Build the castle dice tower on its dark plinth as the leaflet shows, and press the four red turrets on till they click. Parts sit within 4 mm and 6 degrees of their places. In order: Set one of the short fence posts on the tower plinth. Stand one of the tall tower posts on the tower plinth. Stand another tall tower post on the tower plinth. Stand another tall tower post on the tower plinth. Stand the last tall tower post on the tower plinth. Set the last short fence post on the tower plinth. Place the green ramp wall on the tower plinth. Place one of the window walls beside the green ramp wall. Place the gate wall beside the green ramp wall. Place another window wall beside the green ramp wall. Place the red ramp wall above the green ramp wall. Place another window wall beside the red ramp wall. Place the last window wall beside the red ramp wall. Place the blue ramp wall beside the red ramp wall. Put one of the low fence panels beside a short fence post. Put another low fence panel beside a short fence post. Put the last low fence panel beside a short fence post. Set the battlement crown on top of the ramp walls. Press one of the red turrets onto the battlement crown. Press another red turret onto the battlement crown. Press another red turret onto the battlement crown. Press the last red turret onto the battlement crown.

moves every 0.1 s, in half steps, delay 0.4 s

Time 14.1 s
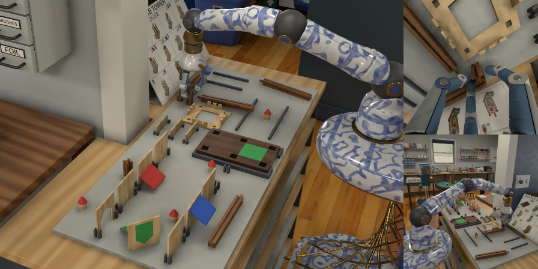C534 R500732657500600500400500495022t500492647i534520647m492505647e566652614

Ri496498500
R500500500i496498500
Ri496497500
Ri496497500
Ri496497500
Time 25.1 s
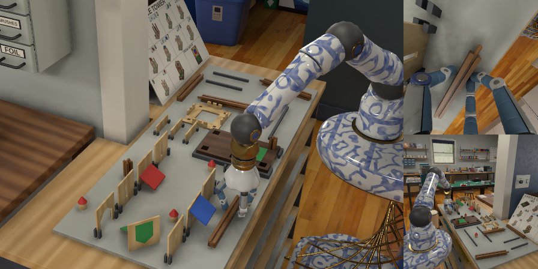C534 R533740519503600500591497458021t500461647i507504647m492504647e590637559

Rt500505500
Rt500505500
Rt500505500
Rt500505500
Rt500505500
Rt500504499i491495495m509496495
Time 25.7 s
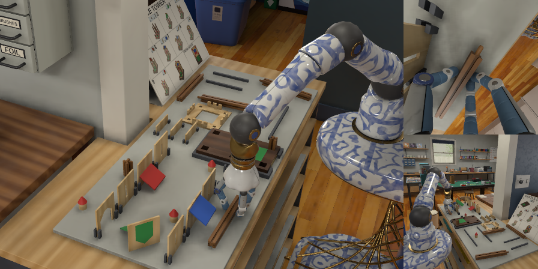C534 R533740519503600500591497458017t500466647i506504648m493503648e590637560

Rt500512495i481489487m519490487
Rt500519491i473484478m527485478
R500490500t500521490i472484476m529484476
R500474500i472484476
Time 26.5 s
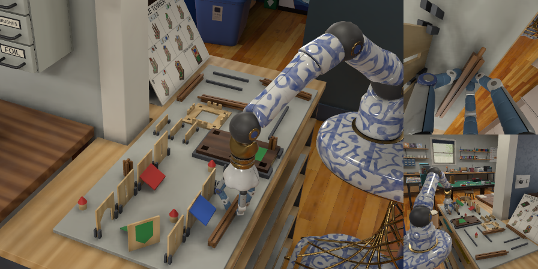C534 R532739519503600500591497458010t500472646i505502647m495502647e590637560

hold
R500500500
hold
hold
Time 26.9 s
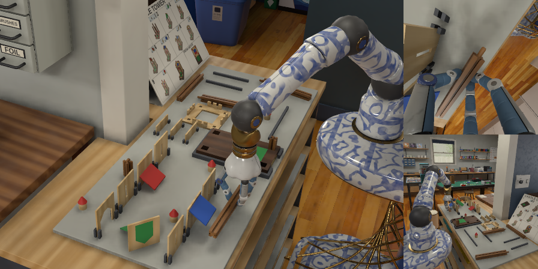C534 R533731519503600499591497458010t500473646i505502647m495502647e592634561

R514478515504492508500
R526458533508480518500
R542446555516468527500
R548446573524460534500
R546450578531456539500
R540454578535454538500
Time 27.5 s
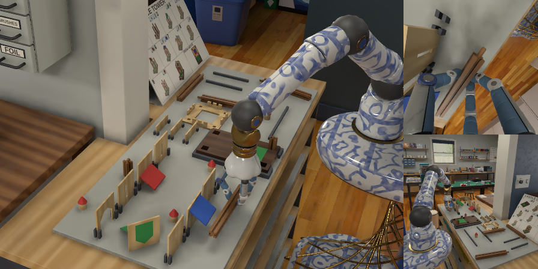C534 R533730520501600501592499460010t500473646i505502647m495502647e594632561

R528458576540454536500
R519460577543456534500
R511464576547460534500
R502466573550462533500
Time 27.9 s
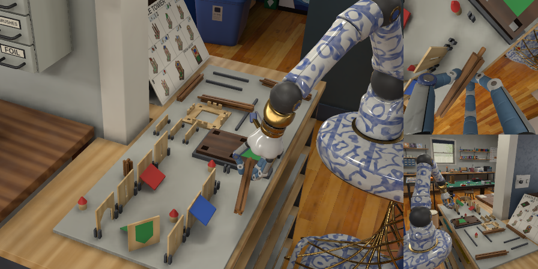C534 R542719534476596512596525488010t500473645i505502647m495502647e612616568

R490466571555464530500e530494504
R479466571557468531500e519500494
R468468567558472529500e507506481
R457470566560474528500
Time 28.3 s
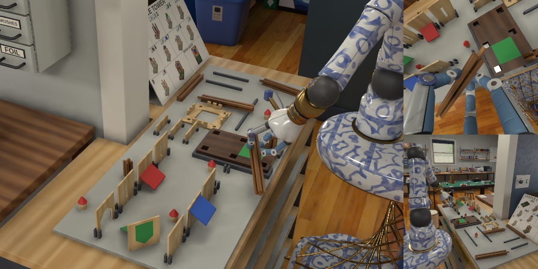C534 R545710551448581526584545529010t500473645i505502647m495502647e627608576

R445474563563478527500
R432476559565482527500
R417480553563486525500
R411486547560490523500
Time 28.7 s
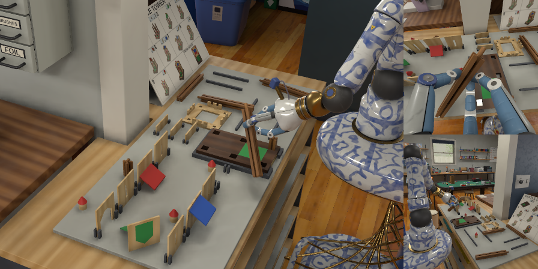C534 R541703566425555537564542565010t500473645i505502647m495502647e631607576

R419498537548494519500
R436508524533496514500e448568437
R464508513517498506500
R487502506
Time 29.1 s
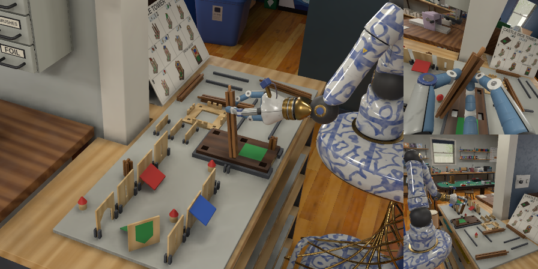C534 R527697579413523543547517586010t500473645i505502647m495502647e625614563

R499500502501500503500
R500500500
hold
hold
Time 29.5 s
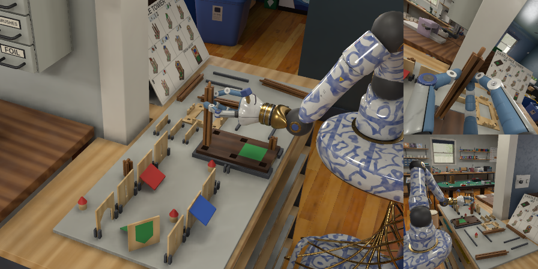C534 R514697584410504544544498590010t500473645i505502647m495502647e615626551

hold
hold
R501506504
R501512509501500503500
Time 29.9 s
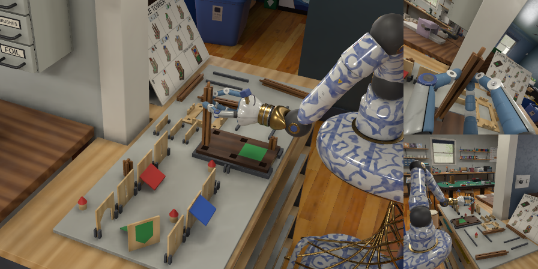C534 R513697584410502544544498590010t500473645i505502647m495502647e614627550

R500518506
R499520502
R499514502
hold
hold
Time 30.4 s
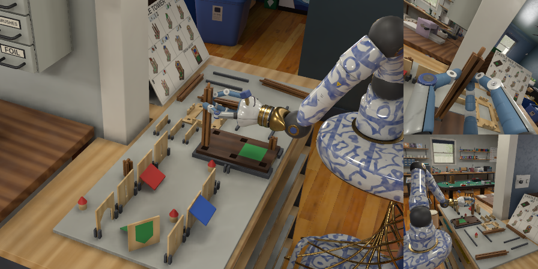C534 R514699585410501544544498590010t500473645i505502647m495502647e613628549

hold
hold
R500500500499502502500
hold
R498500499
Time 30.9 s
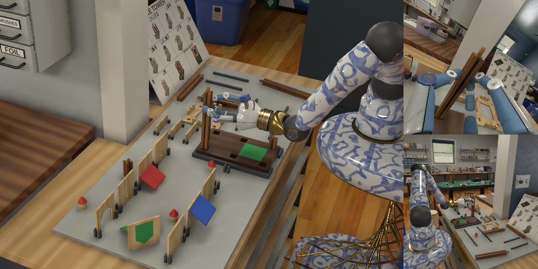C534 R513701586410501544544498590010t500473645i505502647m495502647e611631548

hold
hold
hold
hold
R496500505
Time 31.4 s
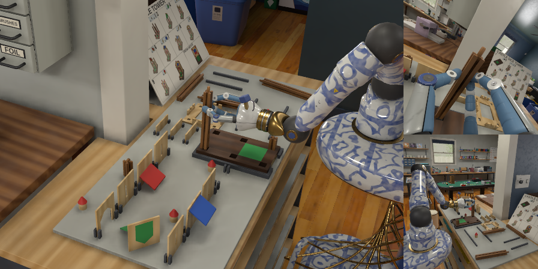C534 R513701585411500545545499589010t500473645i505502647m495502647e611631547

R495500507501502498500
R496500505
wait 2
R500500500
hold
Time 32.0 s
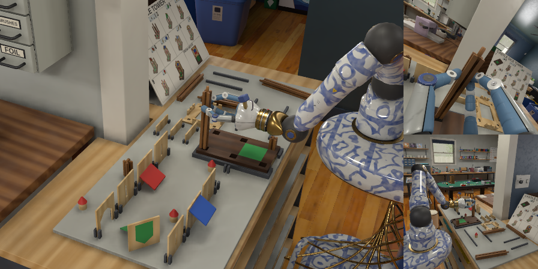C534 R513701586411501545545498589010t500473645i505502647m495502647e611632547

hold
R504500499
R508500501500498500500
R506502500
R502506501
R500510500
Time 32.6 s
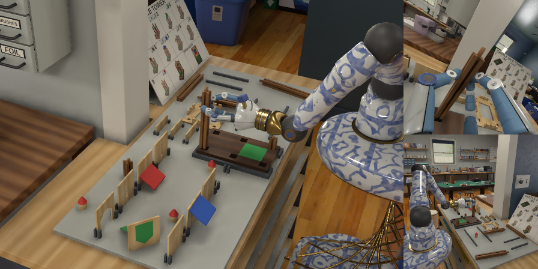C534 R512701586411501545545498589010t500473645i505502647m495502647e611632547

R500512500
R500512500
R500510500
R500506500
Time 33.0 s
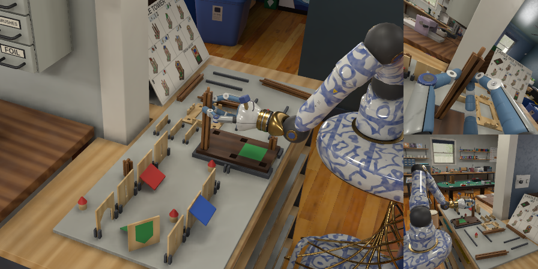C534 R513702586411501545545498589010t500473645i505502647m495502647e611632547

hold
hold
hold
R502508501
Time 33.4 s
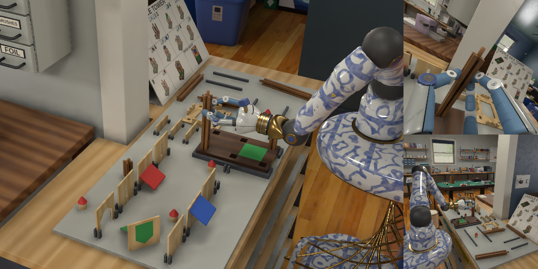C534 R513705586411501545545498589010t500473645i505502647m495502647e610634546

R502516501
R500514500
hold
hold
Rt500520492i472485477m527485478
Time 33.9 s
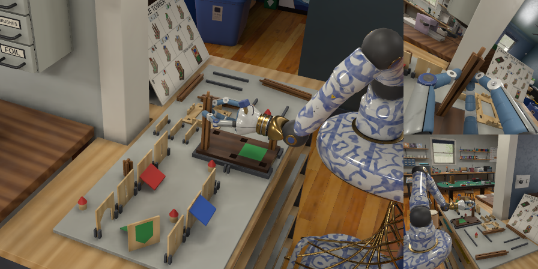C534 R514706586411501545545498589010t500473645i505502647m495502647e609634545

Rt500514495i483492487m516492487
R502502501t500502499i507505497m492505497
Rt500493501i520513499m479513500
Rt500491501i523513500m476514501
Rt500491501i524513501m477513501
R500500500t500496500i513507500m488507500
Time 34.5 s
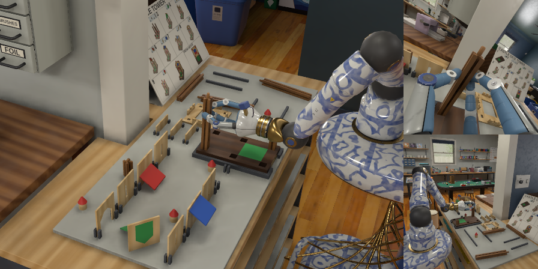C534 R514707586411501545545499589010t500472646i506502647m495502647e609636545

Ri506503500m495503500
Rt500501500
R512500496t500504500i497498500m504498500
R536500487498500499500
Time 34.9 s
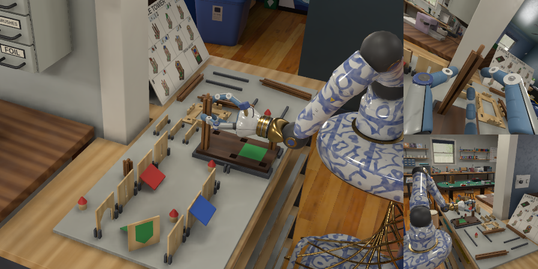C534 R514707586411501545545498589052t500464646i528516646m471517646e609636545

R553502500493500489500t500504500i496498500m504498500
R557506537485498471500t500501500i498499500
R546510574479498457500t500508498i490495497m510494497
R532512590476500449500t500500501i500500501m500499500
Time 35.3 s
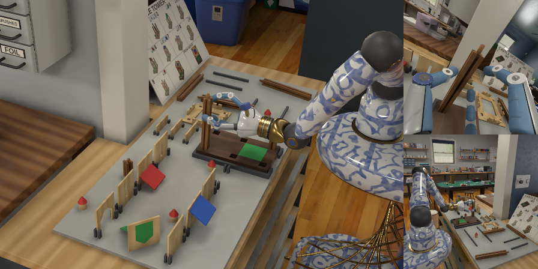C534 R515707586411501545545498589053t500466646i530517646m470517646e609636544

R520512588473500444500t500507498i492495497m508495497
R513510583473500444500t500498501i503502502m496502502
R511510582473500444500e530454600
R508514579473498444500m495503502e517480548
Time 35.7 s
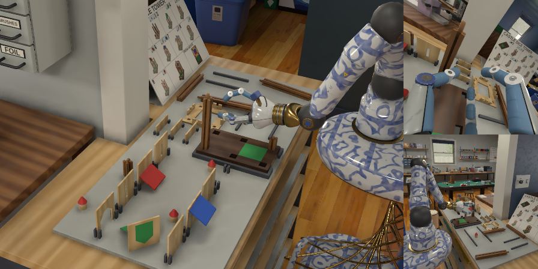C534 R526710595413526542543499590040t500471646i524514645m477514645e615622556

R505516574471498443500
R501512568471498445500
R498508565472498448500
R505516576473498444500
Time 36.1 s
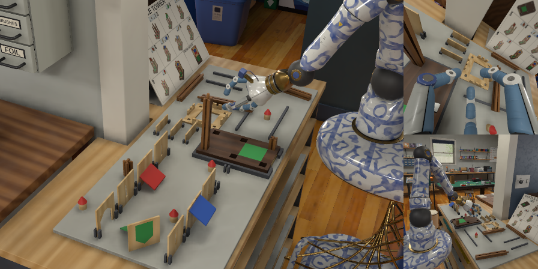C534 R530714612432566533543499590043t500470646i525515646m475514647e620608581

R505520580472498441500
R505524580471500443500
R505528582473500444500
R504532589473500446500
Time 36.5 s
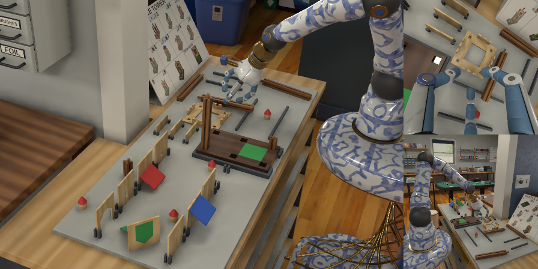C534 R531717626463591516542501591045t500470646i526516647m473515647e611614574

R503536586475500451500
R504540572479500463500
R504534548487500476500
R501518520493500489500
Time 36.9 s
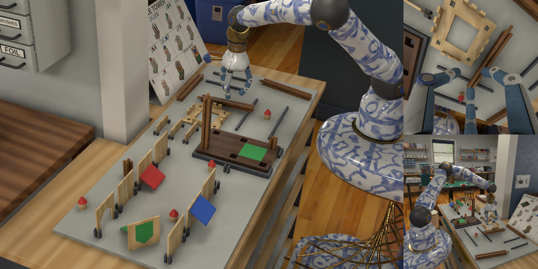C534 R533722643503600497542501591045t500470646i526516647m473515647e584628585

R501504504
hold
R500498500
Rt500491500i495497501m506497501
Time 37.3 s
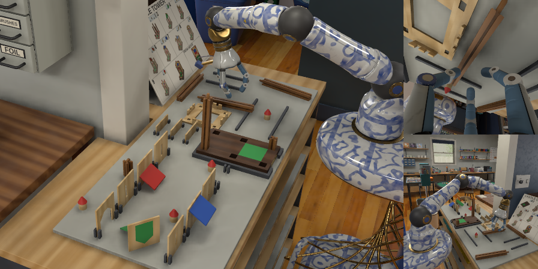C534 R534730655528595484542503591045t500470646i526516647m473515647e569646605

hold
Ri495497501m506497501
Ri494496501m506497501
Ri494496501m506497501
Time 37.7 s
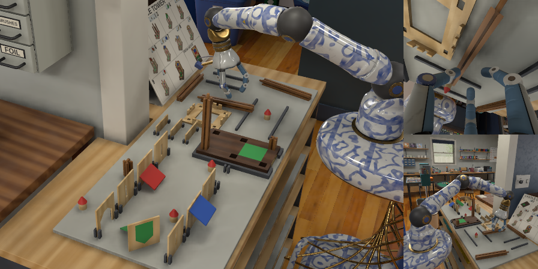C534 R534730655528595484542503591045t500470646i526516647m473515647e568647606

Ri494497501m506497501
Ri493496499m507496499
Ri492495498m508495498
Ri491495498m508495498
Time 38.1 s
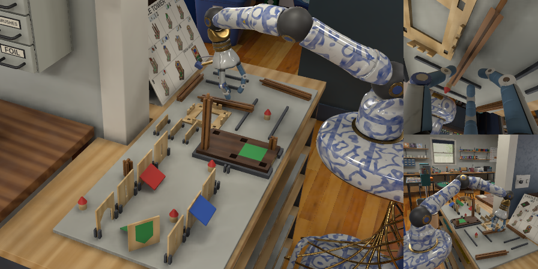C534 R534730655528595484542503591041t500461647i520512649m480512648e568647606

hold
hold
hold
hold
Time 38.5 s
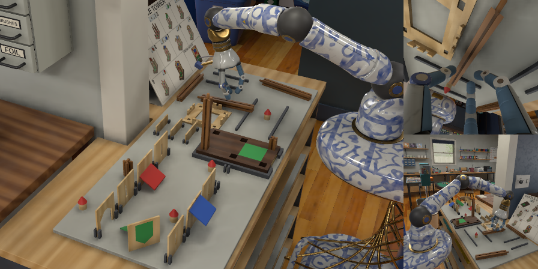C534 R534730655528595484542503591029t500461646i512507648m488507648e568647606

R498514493503500497500
R498528489506500494500
R497536490
R501534498
R502522501
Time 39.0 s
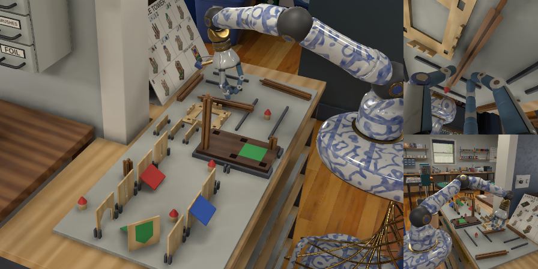C534 R534730655528595484542503591022t500461646i507504647m492505647e568647606

hold
hold
hold
R499500497t500502500i497498499m503498499
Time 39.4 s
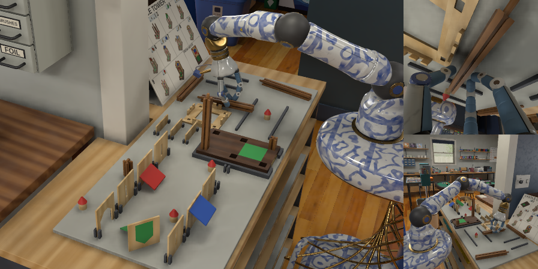C534 R534736654531594487542499591022t500461646i507504647m492505647e566651604

R498500495t500505500i496498499m504497499
hold
Rt500505500
Rt500505500
Rt500505500i497499499
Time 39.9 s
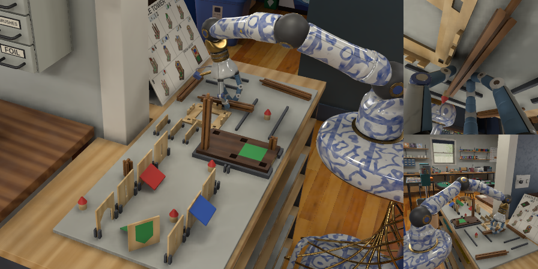C534 R534737654530594487542499591021t500461646i507504647m492504647e566651604

Rt500505500
Rt500504499i493497496m508497496
Rt500512495i483491488m517491488
R500498500t500519492i474486480m526486480
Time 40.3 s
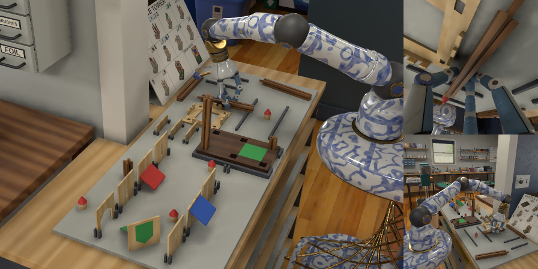C534 R534737653530594487542499591015t500467646i506503647m493503647e566651604

R500488500t500520491i473485478m527485478
R500474500t500520492
R502458501
R502452501e507484492
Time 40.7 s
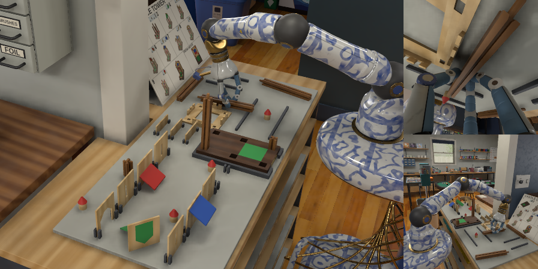C534 R534737653530594487542499591011t500471646i505502647m494502647e566651604

R500468500501500498500e505492493
R498488499e503498499
hold
hold
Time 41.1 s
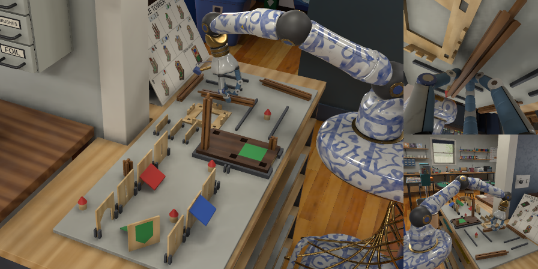C534 R534731653530594487542499591010t500471646i505501646m495502646e567649604

hold
Re495510490
Re491520484
R501498496501500503500e493516478
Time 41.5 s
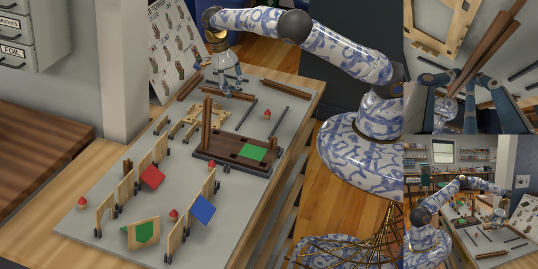C534 R534728653531594487542499591010t500471646i505501646m495502646e568648603

R502480482503500510500e508488458
R503460463508500518500e531452437
R504448436516500531500e561422401
R506450413521500543500e591408377
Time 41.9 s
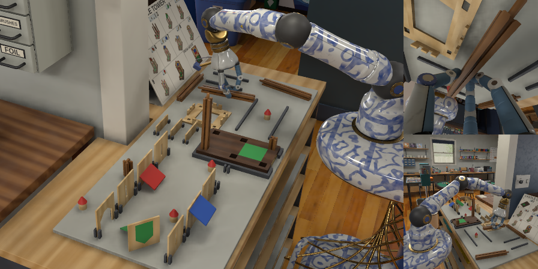C534 R534728653531594487542499591010t500471646i505501646m495502646e567650602

R507458403524500551500e615412375
R508468407524500551500e627426388
R508476413524500551500e632444403
R505480415524500551500
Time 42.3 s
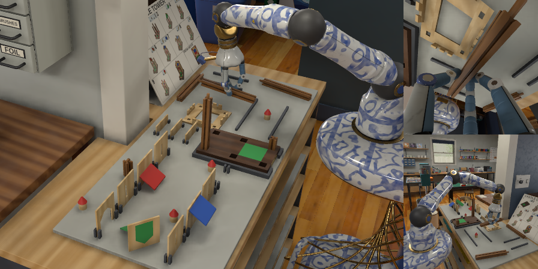C534 R534721644513599495543498590010t500471646i505501646m495502646e573641589

R506484413524500551500
R506486417524498551500
R507490428521498543500
R504492440516500538500
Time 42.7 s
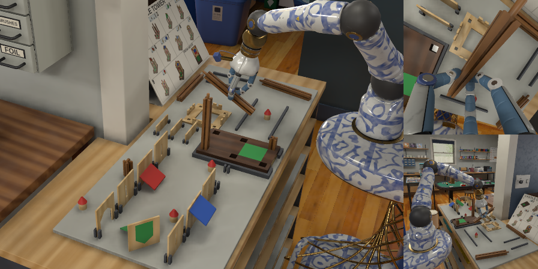C534 R534714625475596513543499590010t500471646i505501646m495502646e599625565

R505498451516502531500
R507496439521502537500e525444592
R504490418523500549500e511484527
R496488392522496557500e504528446
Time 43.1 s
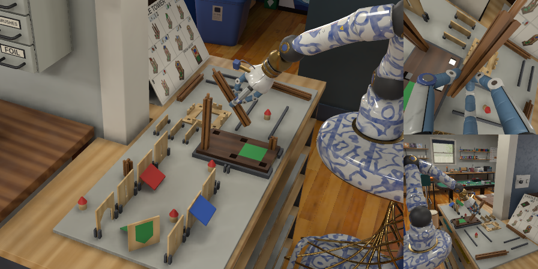C534 R534711610445579527543499590010t500471646i505501646m495502646e625619555

R501498390522498552500e509564393
R503512408517498540500e511578387
R502522430513500530500e505574408
R501518462507500517500
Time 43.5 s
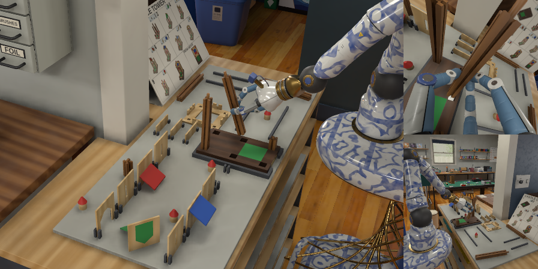C534 R535709596425554537544499590010t500471646i505501646m495502646e632611567

R498508487
hold
hold
hold
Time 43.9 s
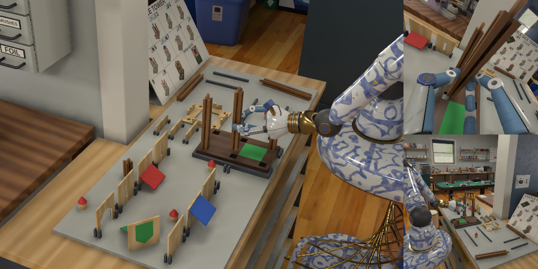C534 R535711578413527542544500590010t500471646i505501646m495502646e634624546

hold
hold
R501504498503502497500
R499508496504502495500
R499514496503502497500
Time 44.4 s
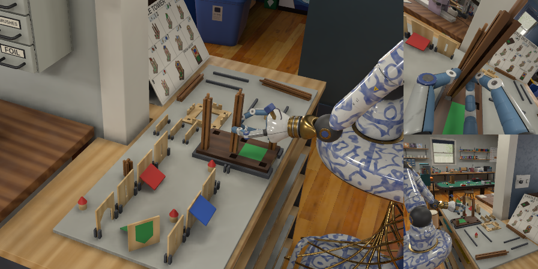C534 R534711578413526542543500590010t500471646i505501646m495502646e634627544

R500518500
R499512502
R500504500
hold
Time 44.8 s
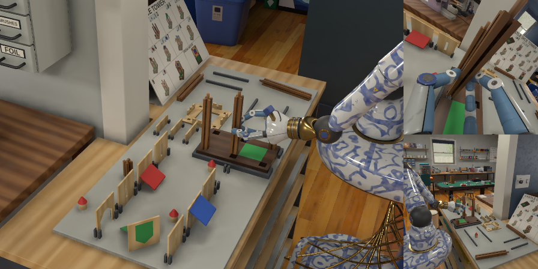C534 R534713577414527543544498590010t500471646i505501646m495502646e634627543

hold
hold
R500500500498500499500
hold
R499504502
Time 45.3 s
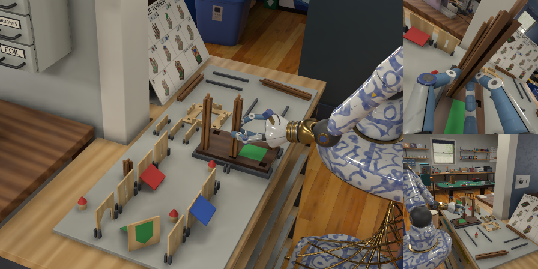C534 R534715577414527544545497589010t500471646i505501646m495502646e633630541

R500506500
R500510500
R500510500
R500510500
R500510500
